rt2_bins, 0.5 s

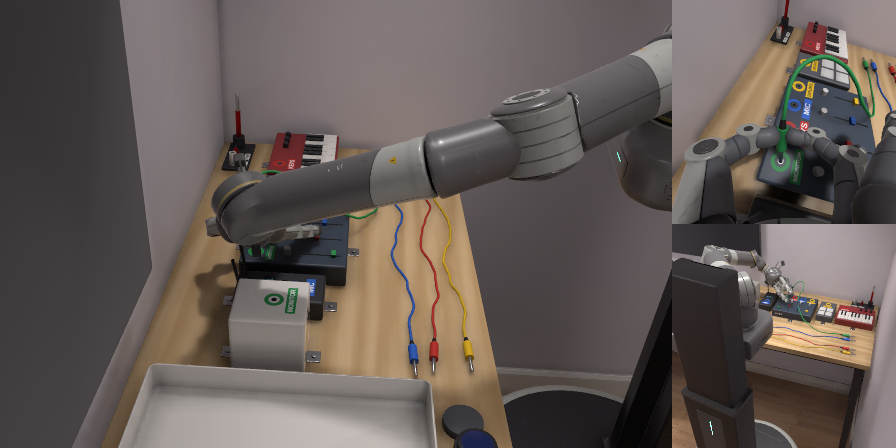R 749 102 885, 21 -77 -60, -93 -34 11, 5, tips 0 -17 156, 30 126 156, 0 11 159, -30 108 170. Base. Camera 435 1127 1564, 13 -83 -54, -98 -18 4

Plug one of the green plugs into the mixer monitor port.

0 120 144 131 181 138 125 255 128 128 128 128 128 128 128 128 128 128 128 128 128 128 128
